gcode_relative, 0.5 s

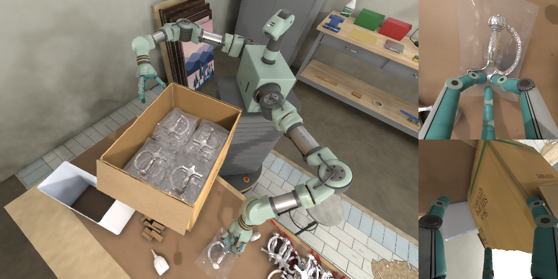R 570 64 292, -16 76 -63, -58 44 69, 142, tips 0 -82 147, 71 41 147, -71 41 147. L 259 686 46, 25 30 -92, 96 -20 20, 15, tips 0 16 144, 14 -3 143, -14 -8 145. Camera 459 769 940, -16 -56 -81, -99 13 11

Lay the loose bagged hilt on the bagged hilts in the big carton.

T2 G91 G1 X0.0 Y0.0 Z0.0 A0.0 B0.0 C0.0 S0.0
T2 M100 (thumb) 0.0 -2.1 -0.4
T2 M100 (index) -2.6 1.1 -0.6
T2 M100 (middle) 1.2 0.8 -0.5
